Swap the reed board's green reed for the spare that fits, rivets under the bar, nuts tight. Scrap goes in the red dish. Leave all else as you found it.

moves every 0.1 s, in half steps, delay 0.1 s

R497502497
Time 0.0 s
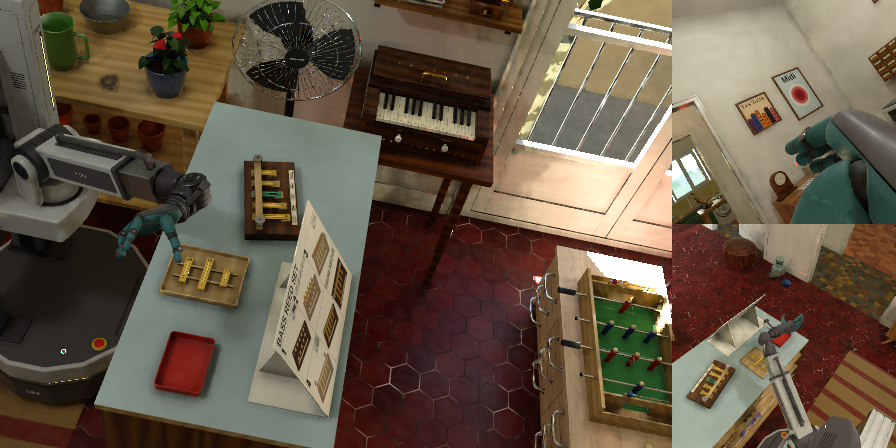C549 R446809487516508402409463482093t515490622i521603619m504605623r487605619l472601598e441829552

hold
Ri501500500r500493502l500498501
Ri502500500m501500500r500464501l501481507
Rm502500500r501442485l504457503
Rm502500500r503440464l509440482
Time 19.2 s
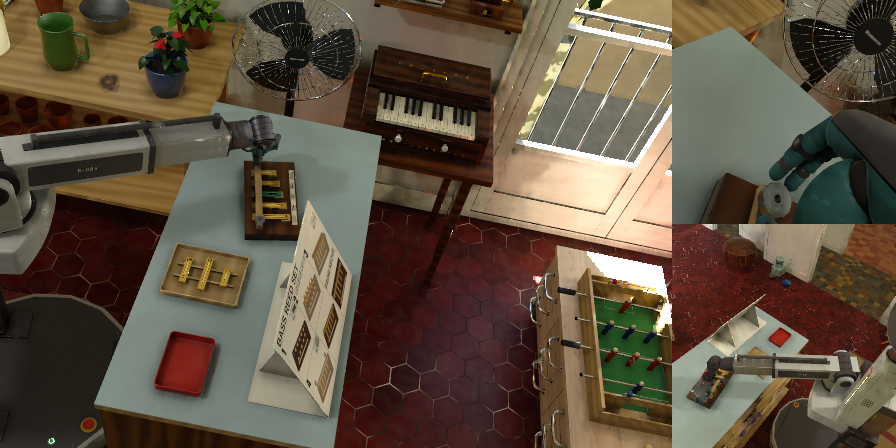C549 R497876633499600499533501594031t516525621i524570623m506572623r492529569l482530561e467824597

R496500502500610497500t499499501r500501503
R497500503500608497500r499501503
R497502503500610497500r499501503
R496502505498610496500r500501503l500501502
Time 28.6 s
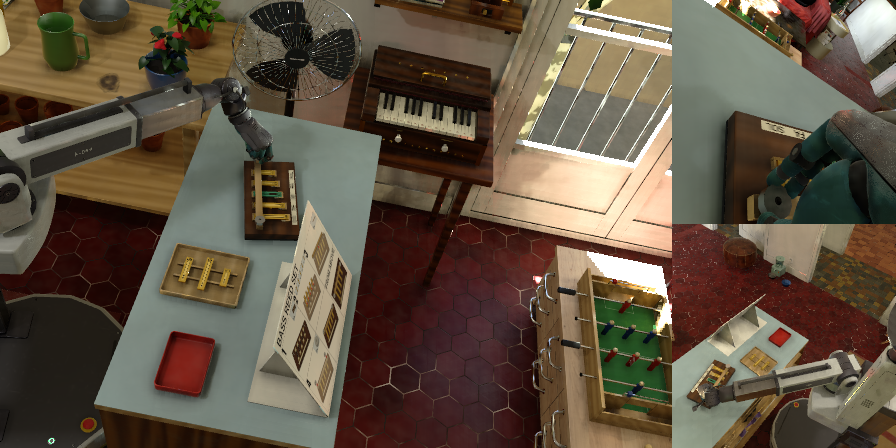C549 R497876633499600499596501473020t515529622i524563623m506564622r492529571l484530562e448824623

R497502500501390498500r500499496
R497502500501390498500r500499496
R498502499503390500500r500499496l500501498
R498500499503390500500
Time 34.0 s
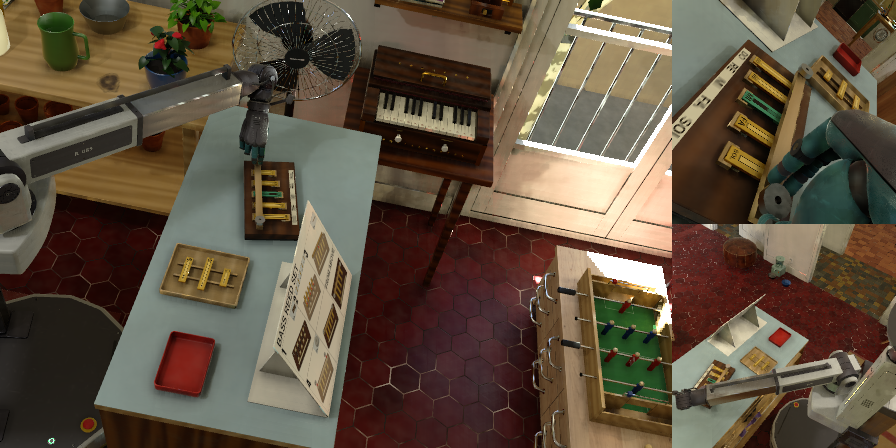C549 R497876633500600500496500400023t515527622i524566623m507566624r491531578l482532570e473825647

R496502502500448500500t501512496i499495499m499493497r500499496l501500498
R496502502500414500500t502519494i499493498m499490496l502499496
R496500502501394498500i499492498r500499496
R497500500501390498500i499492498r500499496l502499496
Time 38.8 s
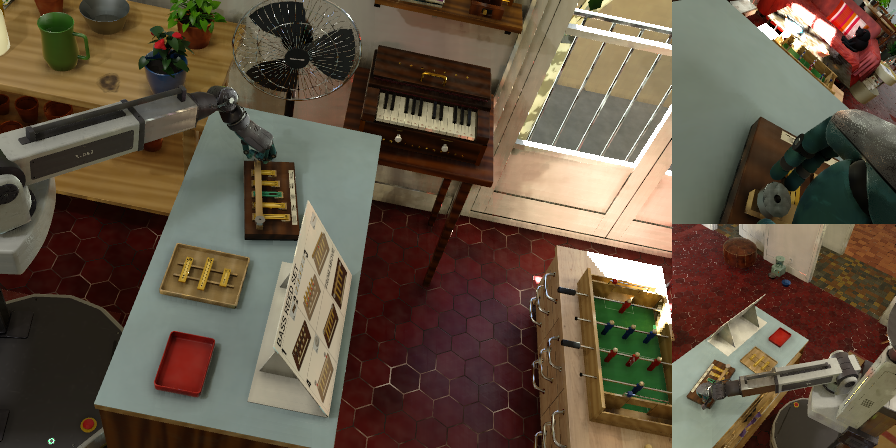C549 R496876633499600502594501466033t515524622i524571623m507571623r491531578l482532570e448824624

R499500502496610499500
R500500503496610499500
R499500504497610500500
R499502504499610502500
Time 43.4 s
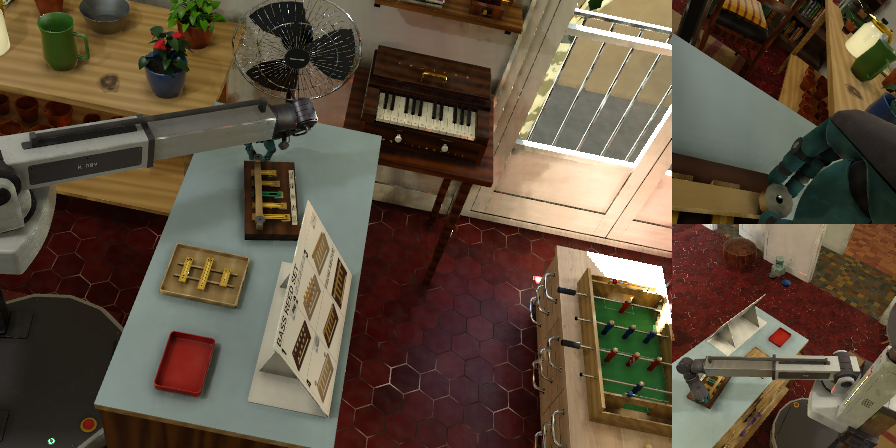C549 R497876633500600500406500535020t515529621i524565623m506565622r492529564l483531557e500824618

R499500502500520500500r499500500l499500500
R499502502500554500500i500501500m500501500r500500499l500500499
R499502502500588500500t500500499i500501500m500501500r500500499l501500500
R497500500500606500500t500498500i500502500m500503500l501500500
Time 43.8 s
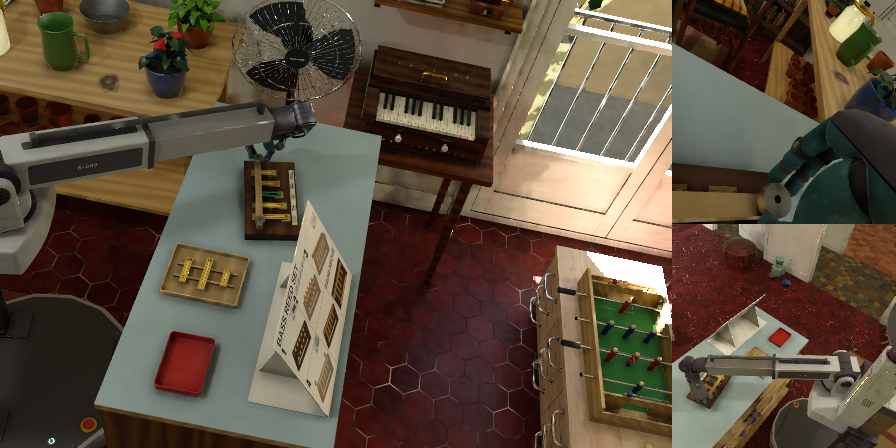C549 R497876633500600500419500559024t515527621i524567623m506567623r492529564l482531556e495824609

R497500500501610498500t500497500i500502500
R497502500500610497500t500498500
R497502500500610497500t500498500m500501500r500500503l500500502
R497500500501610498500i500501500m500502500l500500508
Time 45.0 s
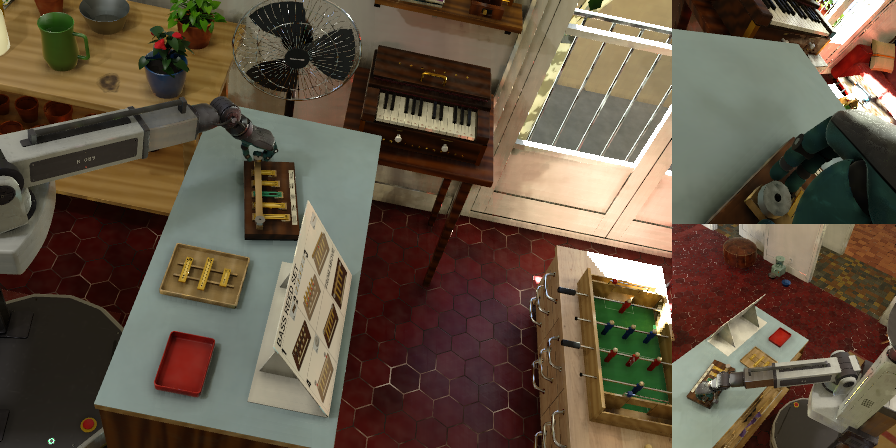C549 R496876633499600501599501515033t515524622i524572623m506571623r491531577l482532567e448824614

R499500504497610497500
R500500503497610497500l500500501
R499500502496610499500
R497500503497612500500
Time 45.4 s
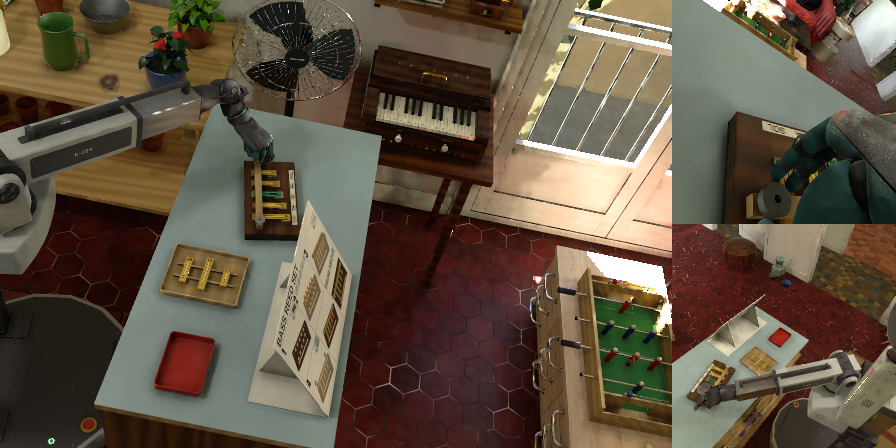C549 R496876633500600501580501440033t515524622i524572623m506571623r491531579l482532570e453824634

R499500504497612500500
R500500503497610500500
R500500503496602502500
R499500502497566503500
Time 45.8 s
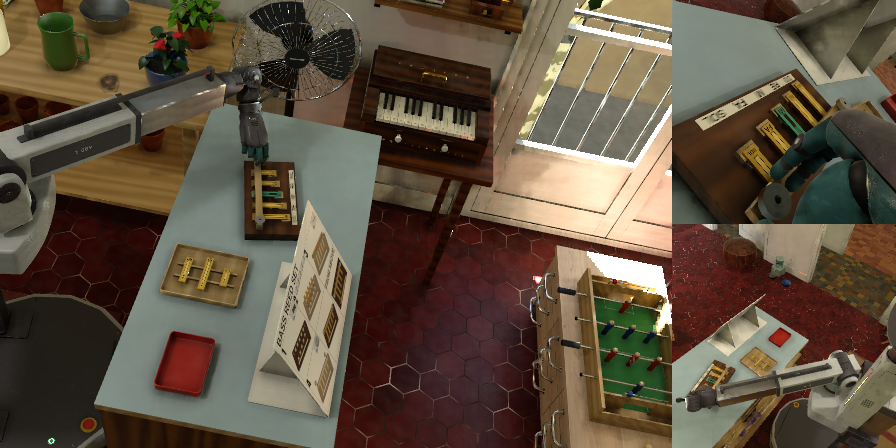C549 R496876633501600501514501401033t515523622i524572623m506571623r491531579l482532570e470824646

R499502502497526503500
hold
hold
Rt500503500m500499500
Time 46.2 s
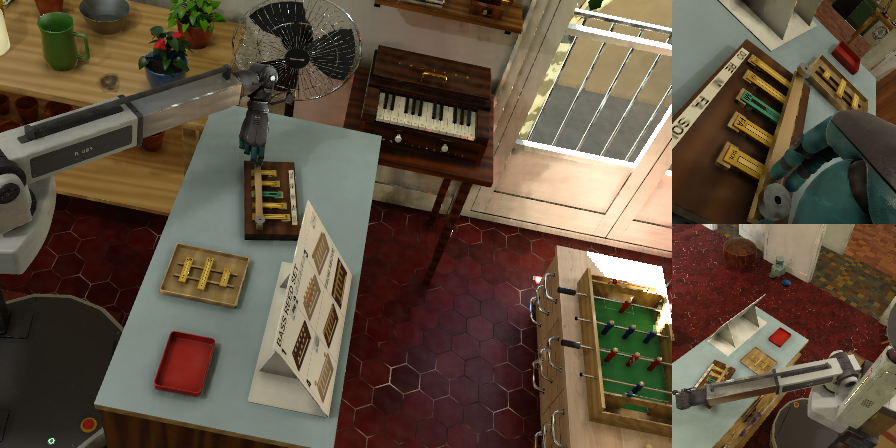C549 R496876633500600500494500400033t515524622i524572623m506571623r491531579l482532570e473825647

R499500502500498500500t500506500i500496500m500495500
Ri500493500m500492500
R497502503500496500500t500505500i500491500m500496500
R499502502500492500500t500500499i500496500m500495500
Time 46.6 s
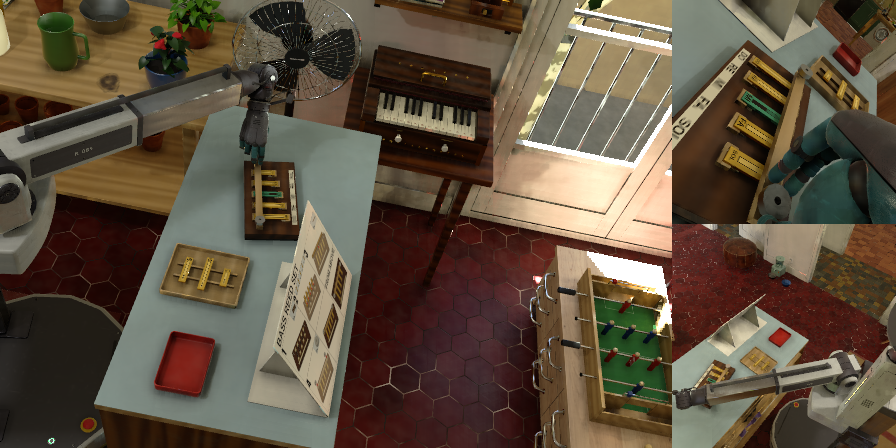C549 R496875633500600500495500400023t515528623i524566623m506566623r491531579l482532570e473824647

R497502500500480500500t500502499i499500500m500499500
R496502502500446500500t501509497i499497499m500496498r500500498l500500499
R497502503500412500500t501517495i499494498m500494497r500499496l501499496
R496500502501394498500t501520494i499491498m500491497
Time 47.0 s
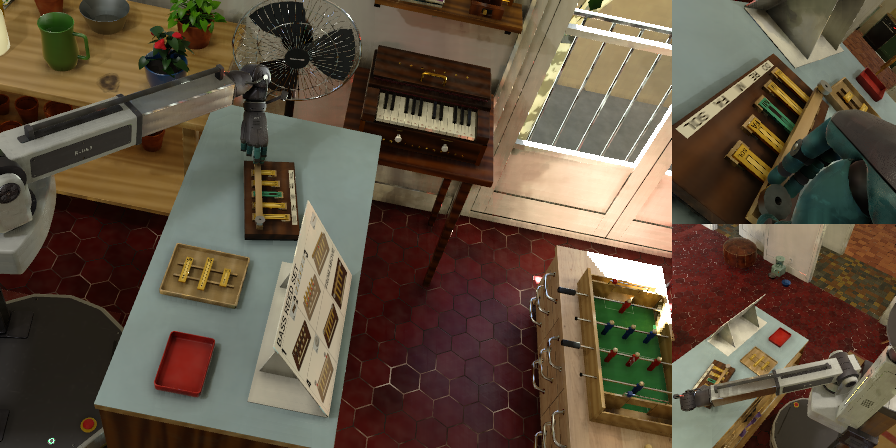C549 R496876633499600500531500405021t516529622i524565623m506565622r491531577l482532569e464824644

R497500500501390498500r500499496l502499496
R497500500501390498500r500499496l502500496
R498500499500390497500r500499496l501500496
R497500500501390498500t500518494r500499496l501499496
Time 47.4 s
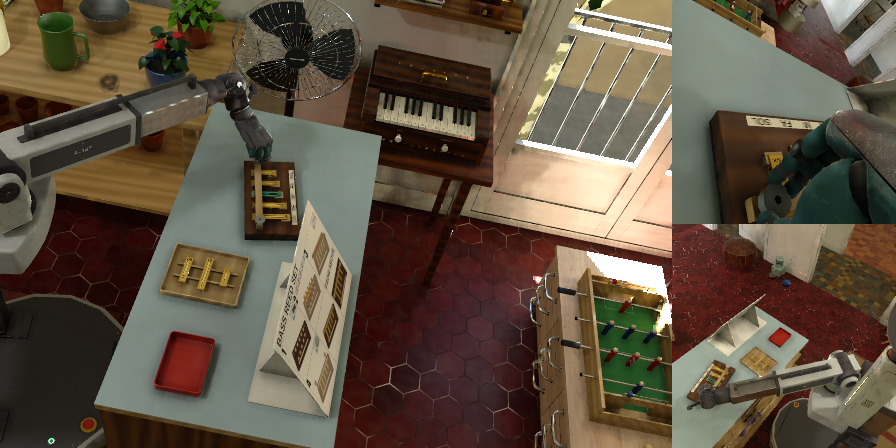C549 R496876633499600500589501455020t516529622i524564623m506564623r492530573l484531563e450824628

R497502500501390498500r500499496l500499496
R497502500503390500500t499517494r500499496
R497500500503392500500r500499496l500500498
R500502500503392500500m500491496r500500496l500501498
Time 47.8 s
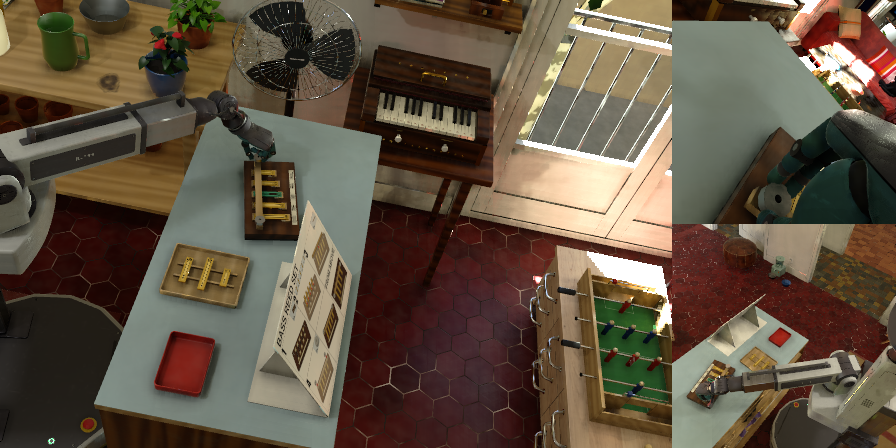C549 R496876633499600499595502532020t516530622i524565623m506565623r492528568l483530559e449823609

R500502500503390500500
R500502500503390500500t498516494r500500497
R499500502503390500500
R499500502503390503500r500500497
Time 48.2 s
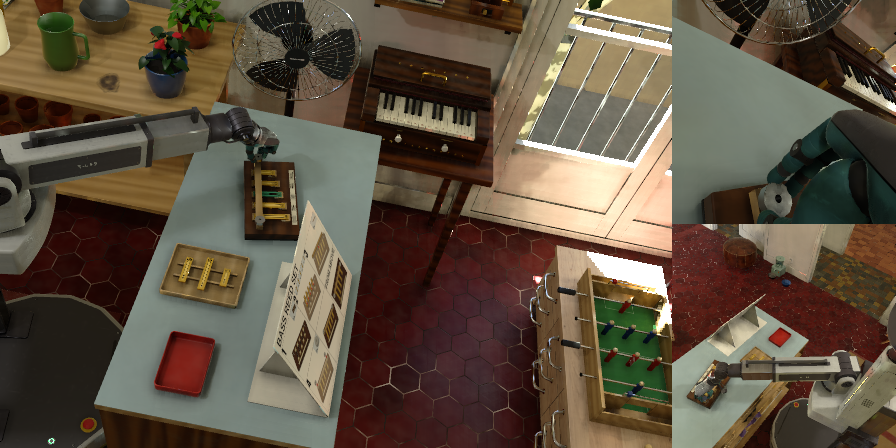C549 R496876633500600498545501589020t515530622i524565623m506565623r492528566l483531557e463823598

R500500503503390503500
R500500503503390503500
R500498503502390501500
R500496503500390503500
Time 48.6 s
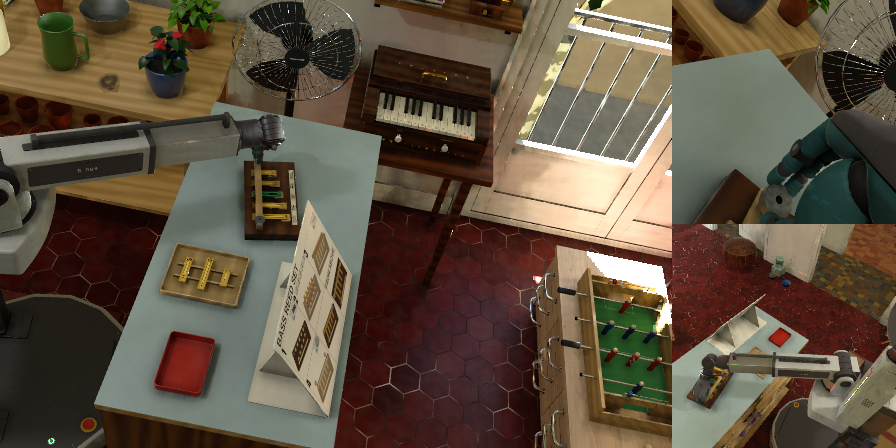C549 R497875633501600500468501595020t514530622i524564623m506565623r492528565l483531557e483823600

R500496503500390503500
R500498503500390503500t502517494
R500498503497396503500
R499498504497434503500
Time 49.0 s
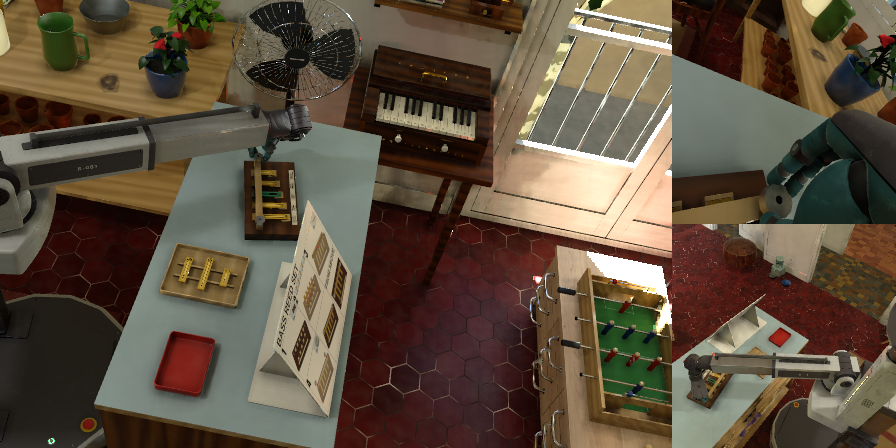C549 R497875633501600500411501545020t514530622i524564623m506565623r492528565l483531557e498823615

R497498503499474502500
hold
hold
R499496502t501516495
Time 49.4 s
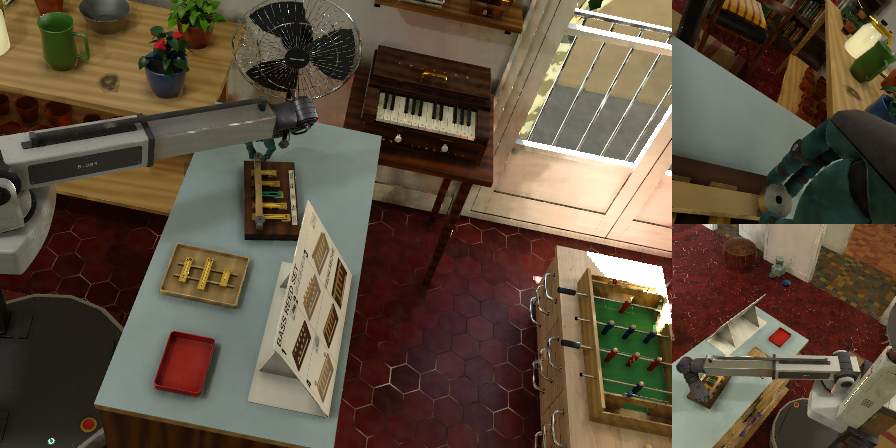C549 R497874633500600500406500535020t515530622i524564623m506565623r492528565l483531557e499823618

R499488502499502502500t501514495i499493498m500492497
R499480502500514500500t501513496i499494498
R500478503500530500500
R509486505500552500500t501512496m500493497
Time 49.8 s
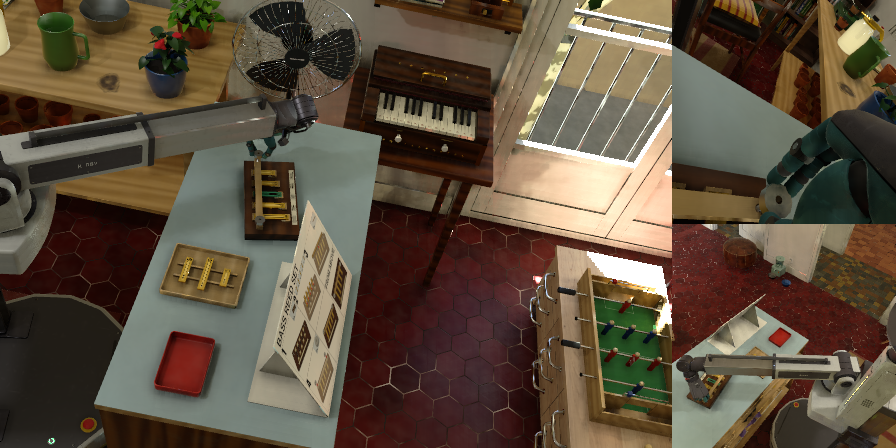C549 R497871633500600500410500544020t515530622i524564622m506565623r492528565l483531557e499820615

R521498506500572500500i499495499
R525504504500586500500
R523508503500592500500t501512497
R522508505500592497500t501511497
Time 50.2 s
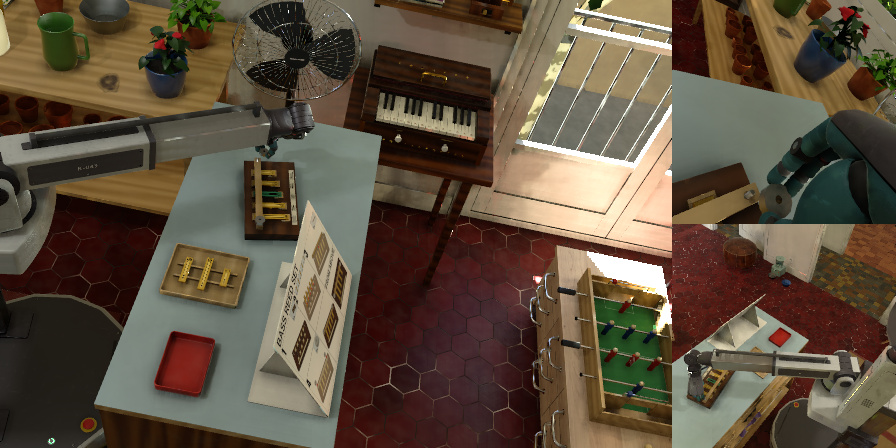C549 R502871634499600499449500586021t515530622i524565623m506565623r492528565l483531557e495820604

R522508505500592497500
R522508505500592497500
R522508505501592498500
R521506506500592497500
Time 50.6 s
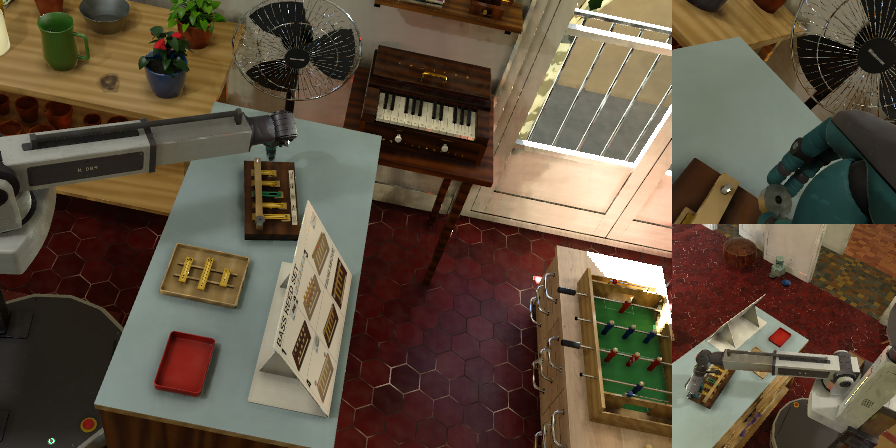C549 R507872634499600499513501599021t515529622i524565622m506565622r492528565l483531557e483821599

R522508505500594497500
R526510506500594497500
R529514508500590497500
R522524508498580496500
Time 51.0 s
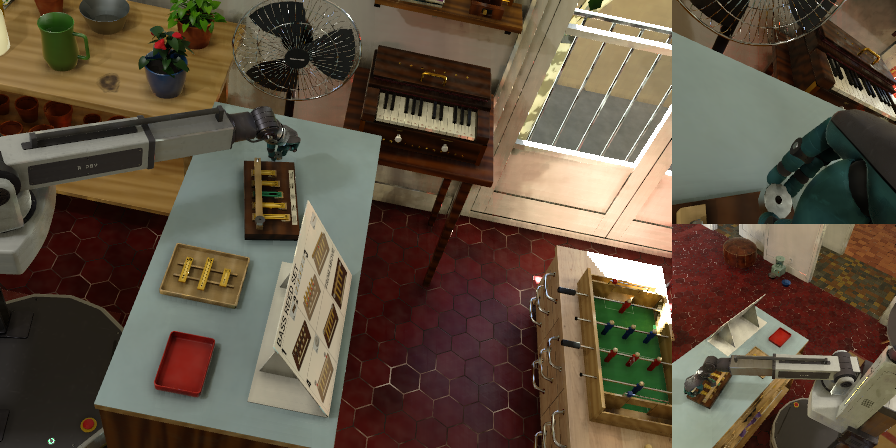C549 R513874635498600500571501570021t515529622i524565622m506565622r492528565l483531557e472822604

R509534505498568496500
R500538503498542496500
R499534502498518496500
R499524502498506499500
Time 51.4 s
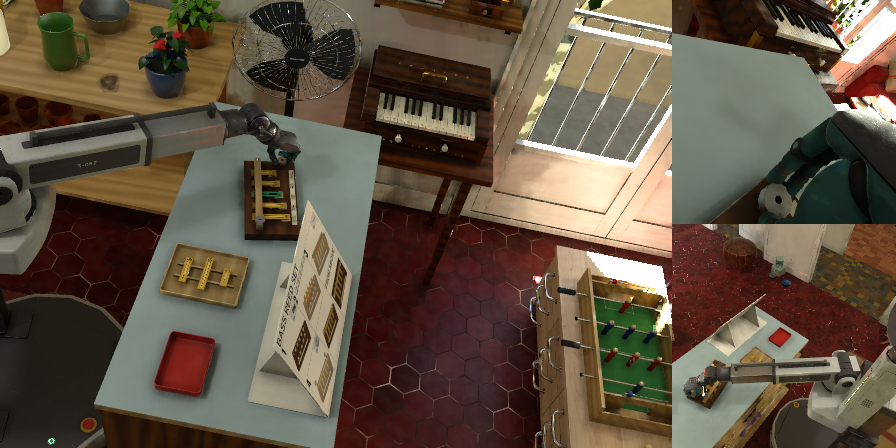C549 R514881635500600500590500543021t515529622i524565622m506565622r492528565l483531557e467828609

R497510503
hold
hold
Rt501509498i499496500m500495499
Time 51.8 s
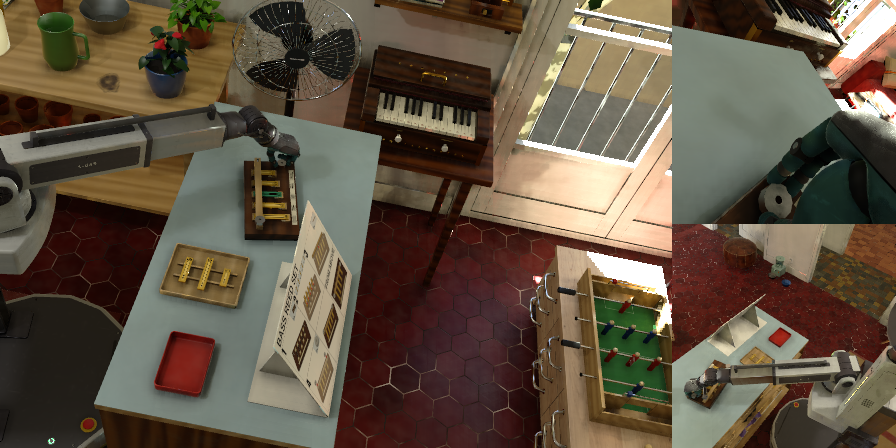C549 R514882635500600500591500542021t515529622i524565622m506565622r492528565l483531557e467829610

Rt500503500i500499500m500498500r500500499
Rt500499500i500500499m500501500r500500499l500500499
Ri500501500r499500500l500500499
Ri500501500r499500500l500500501
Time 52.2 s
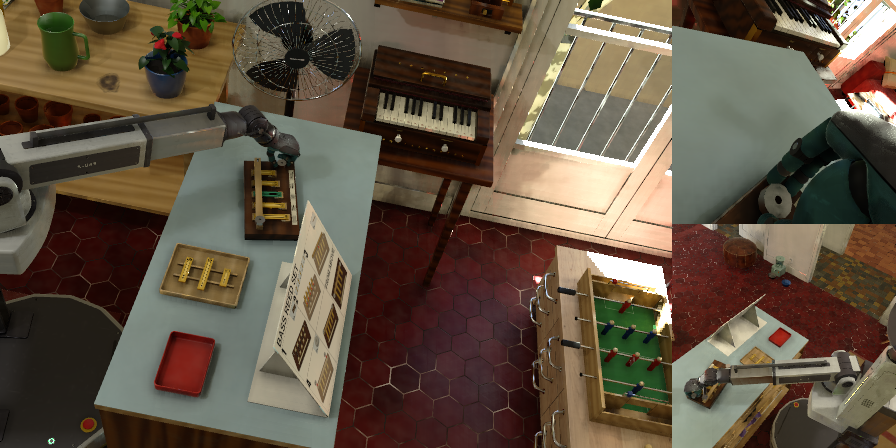C549 R514882635500600500590500543024t515528622i525566623m506566623r492528565l483531556e467829610

Rt500499500i500501500m500501500r501500500l500500501
Rt500497500i500503500m500503500r501500500
Rt500493500i500507500m500507500r500500503l500500502
Rt500494500l500500508
Rt500497500i499504500r499502509l500500510
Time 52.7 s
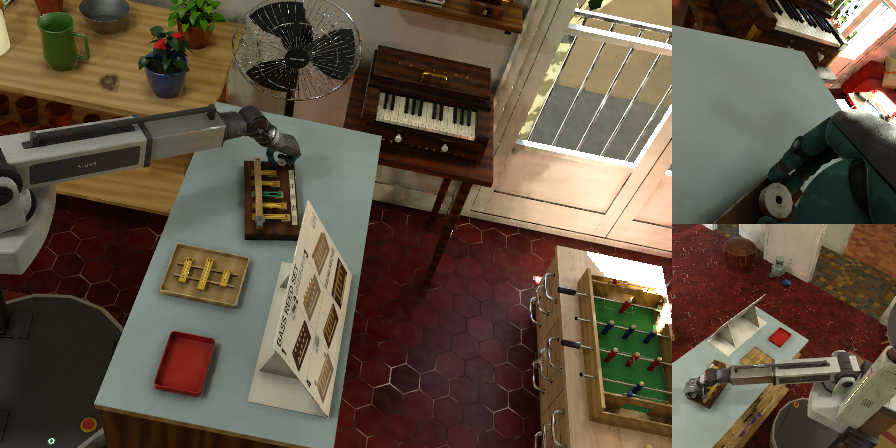C549 R514882635500600500590500543033t515523622i525571623m506571623r492528567l483531558e467829610

Rl500500505
Rr500501504l500500505
Rr500501503l500500504
Rr500501503
R499498502l500501502
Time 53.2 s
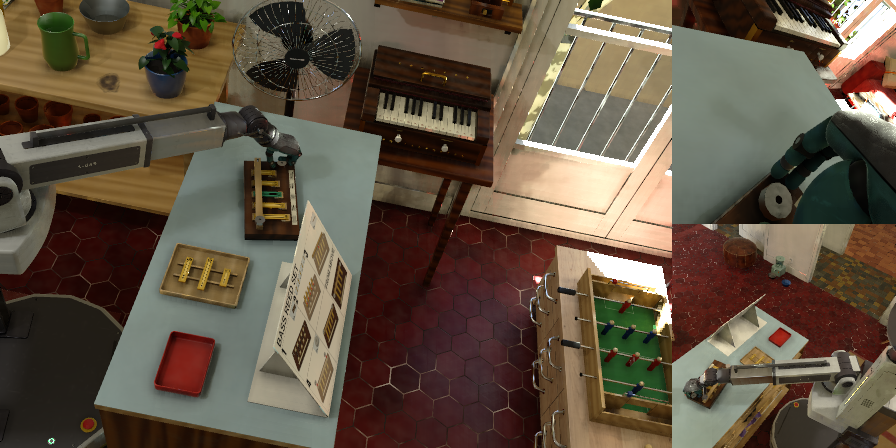C549 R514882635500600500590500543037t515521622i524573623m506574623r492530576l482531567e467829610

R499478502500502500500r500501501l500501502
R498456499500508500500l500501502
R494448488500530500500l500501502
R491454470498552499500
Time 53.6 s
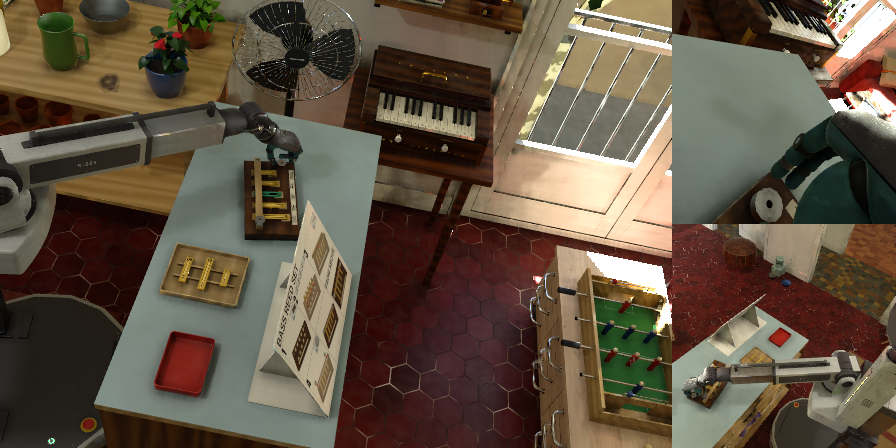C549 R514876635500600500592500538037t515521622i524573623m506574623r492532578l482532570e466823610

R485472442498568499500
R481492418498578499500
R481502412498584499500
R483502417497588500500
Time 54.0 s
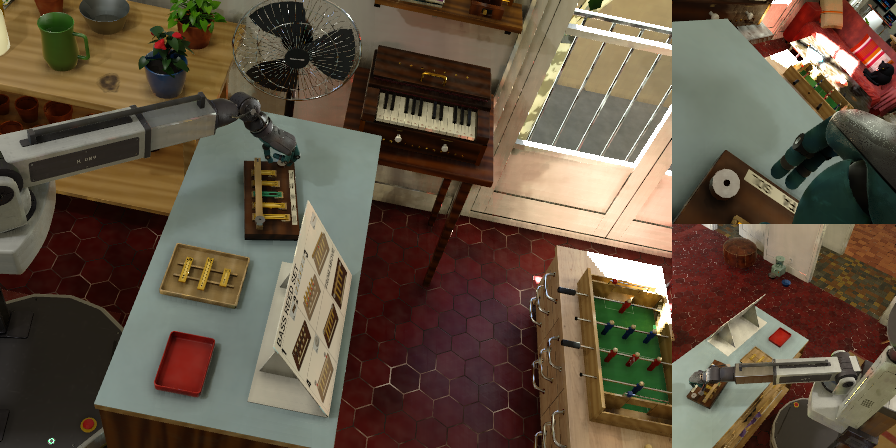C549 R511870621500600501599500489037t515521622i524573623m506574623r492532578l482532570e460819609

R484502421497590500500
R483502422497592500500
R483502422497590500500
R483502422497590500500
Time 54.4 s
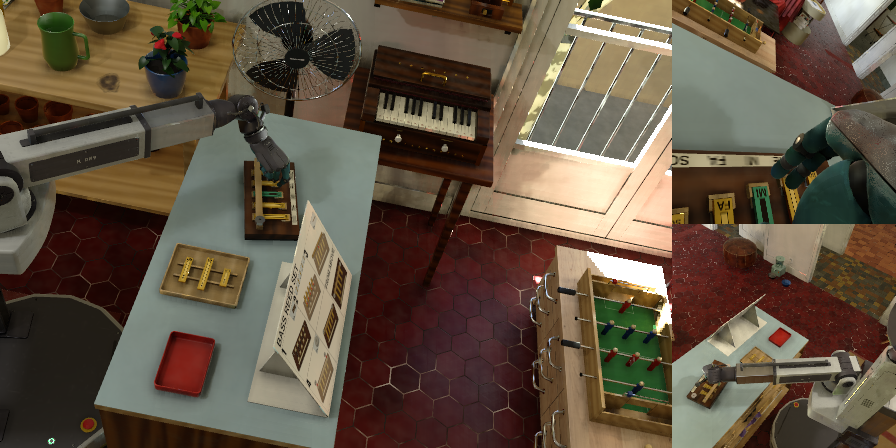C549 R508871605500600501573501431037t515521622i524573623m506574623r492532578l482532570e462819609

R484502421497590500500
R482502421499592502500
R483502422497590503500
R485502423497588503500
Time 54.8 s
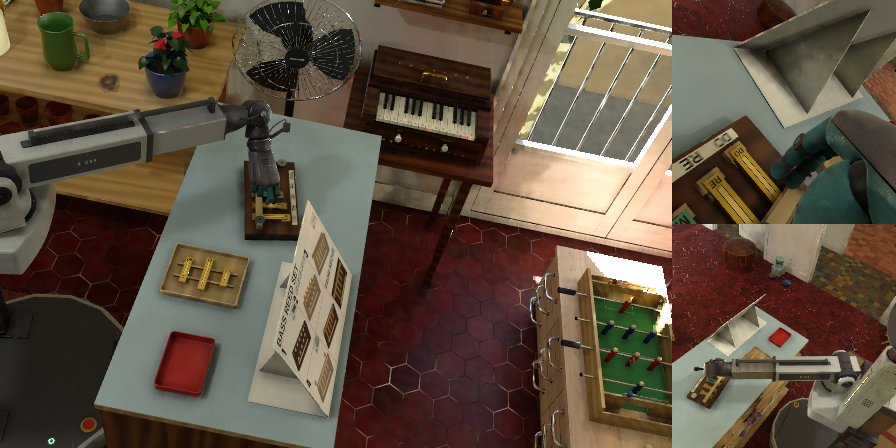C549 R504871588501600501517501401037t515521622i524573623m506574623r492532578l482532570e473819604

R486502432497578503500
R487502446499562502500
R493502471499536502500
hold
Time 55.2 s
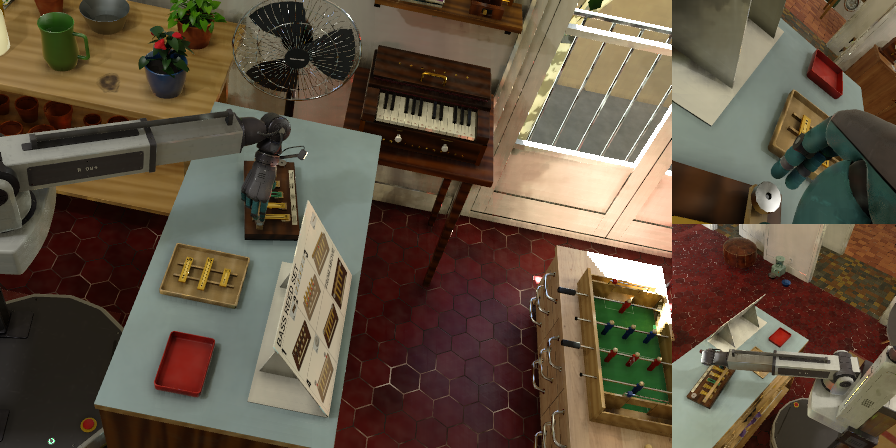C549 R502871575501600500467501406037t515521622i524573623m506574623r492532578l482532570e482819595

R497502500
hold
hold
hold
R499512502t500502499
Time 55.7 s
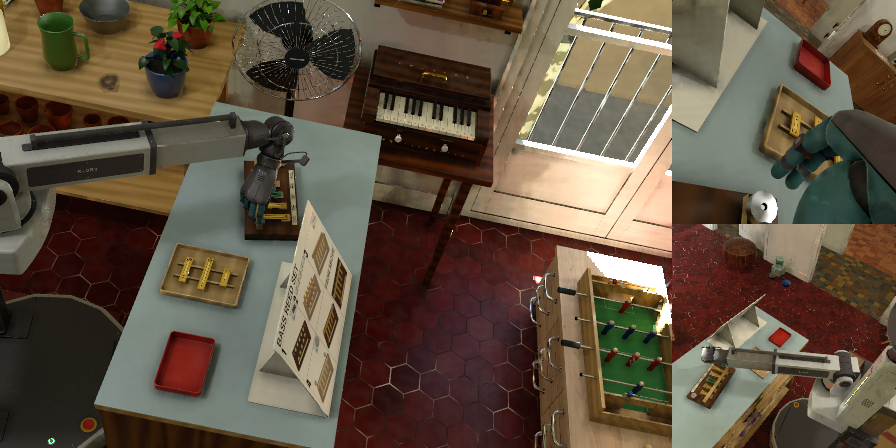C549 R502871574500600500465500406037t515521622i524573623m506574623r492532578l482532570e483820595

R497524500t501507499i500498500m500498500r500499499l501500499
R497528500t500502500i500499500m500499500r500499500l500500501
R497524503t500502500m500499500l500500501
R497516503t500498500i500499500m500499500
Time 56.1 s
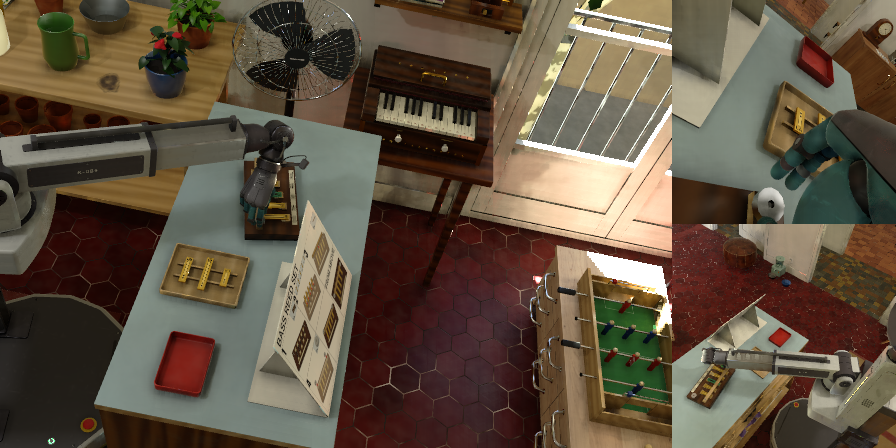C549 R502875574500600500465500406032t515525622i524572623m506573623r492531578l482532570e483824594

hold
hold
hold
Rt500503500i500498500m500497500
R499502502498498499500t500506500i500494500m500494500
